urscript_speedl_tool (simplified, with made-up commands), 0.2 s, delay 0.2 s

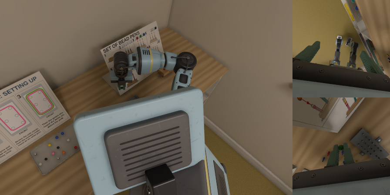R -68 852 619, -1 100 0, 100 0 10, 14. L -126 697 -63, 0 100 0, 5 0 100, 110. Base. Camera 1741, 7 83 55, 100 -8 0

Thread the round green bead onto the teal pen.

right: speedl(in_tool([0.137, 0.180, -0.043, 0.02, 0.00, 0.22]), a=5)
right: rq_move(255)
left: speedl(in_tool([0.000, 0.000, 0.000, 0.00, 0.00, 0.00]), a=5)
left: rq_move(0)
set_base([0.000, 0.000, 0.00])
